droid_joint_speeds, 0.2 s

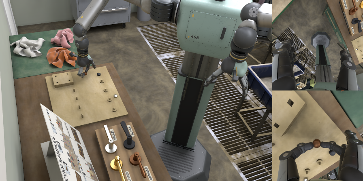R joints 88 118 -128 98 -54 -6 -109, 105 -649 39, -6 -1 -100, -100 6 6, 16, tips 0 -20 129, 23 80 144, 0 14 131, -23 79 145. L joints 128 33 -96 125 -84 35 -88, 394 116 428, 0 0 -100, 0 -100 0, 126, tips 0 76 145, 23 -74 147, 0 -74 147, -23 -74 147. Torso joints 879. Base. Camera 1307 -10 1160, -71 -18 -68, -31 95 6

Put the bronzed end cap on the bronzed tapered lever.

[0.11, -0.16, 0.13, 0.51, -0.30, -0.29, 0.62, 0.99, 0.000, 0.000, 0.000, 0.000, 0.000, 0.000, 0.000, 0.000, 0.000, 0.000, 0.000, 0.000, -0.02, -0.01, -0.01, 0.01, 0.01, -0.02, 0.02, 0.00, 0.000, 0.000, 0.000, 0.000, 0.000, 0.000, 0.000, 0.000, 0.000, 0.000, 0.000, 0.000, 0.009, 0.000, 0.000, 0.00]
